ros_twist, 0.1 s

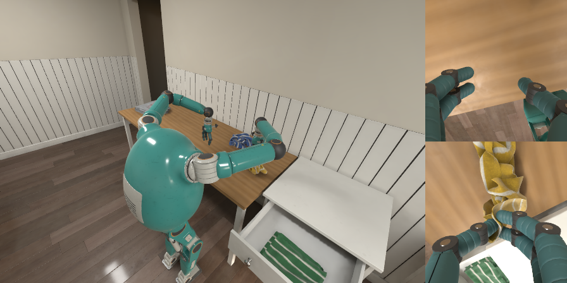R 551 -177 986, 7 -2 -100, 90 -44 8, 0, tips 0 -6 143, 12 8 144, -12 7 144. L 450 194 958, 0 0 -100, -35 -94 0, 56, tips 0 37 145, 12 -36 147, -12 -36 147. Base. Camera -372 -624 1666, 63 58 -52, 70 -71 5

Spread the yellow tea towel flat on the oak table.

right_twist: {linear: {x: -0.003, y: 0.054, z: 0.161}, angular: {x: 0.00, y: -0.08, z: 0.41}}
right_gripper: {position: 0.000}
right_thumb: {thumb_x: 0.000, thumb_y: 0.000, thumb_z: 0.000}
right_index: {index_x: 0.000, index_y: 0.000, index_z: 0.000}
right_middle: {middle_x: 0.000, middle_y: 0.000, middle_z: 0.000}
left_twist: {linear: {x: 0.000, y: 0.000, z: 0.000}, angular: {x: 0.00, y: 0.00, z: 0.00}}
left_gripper: {position: 0.056}
left_thumb: {thumb_x: 0.000, thumb_y: 0.000, thumb_z: 0.000}
left_index: {index_x: 0.000, index_y: 0.000, index_z: 0.000}
left_middle: {middle_x: 0.000, middle_y: 0.000, middle_z: 0.000}
cmd_vel: {linear: {x: 0.000, y: 0.000}, angular: {z: 0.00}}
